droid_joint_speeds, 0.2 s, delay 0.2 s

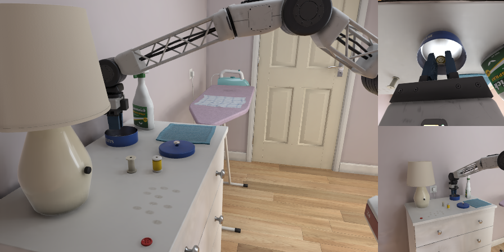R joints -9 37 12 62 0 69 -1, 1098 168 63, 0 0 -100, 17 -98 0, 20. Camera 585 1021 376, 26 -91 -32, -96 -27 -1

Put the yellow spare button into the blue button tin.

[0.00, 0.02, 0.05, 0.04, 0.00, -0.12, 0.00, 1.00]
